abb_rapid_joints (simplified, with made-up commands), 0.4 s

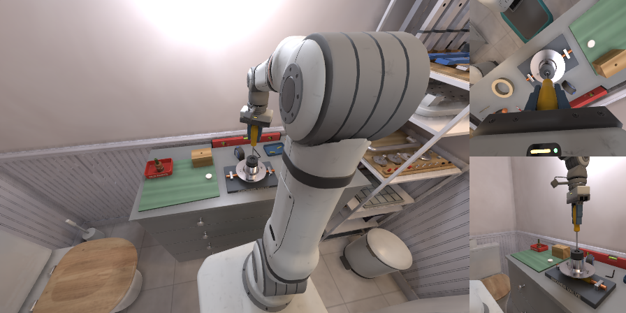R joints 12 4 109 0 67 -156, 473 -91 264, 0 -1 -100, 59 81 -1, 27. Torso joints 510. Base. Camera 1 128 664, 68 -20 -70, -28 -96 0
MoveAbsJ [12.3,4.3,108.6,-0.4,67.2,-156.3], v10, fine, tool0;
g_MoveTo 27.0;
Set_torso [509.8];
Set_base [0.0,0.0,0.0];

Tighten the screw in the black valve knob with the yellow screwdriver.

MoveAbsJ [12.4,4.8,108.4,-0.2,67.1,-100.5], v10, fine, tool0;
g_MoveTo 0.0;
Set_base [0.1,0.0,0.0];
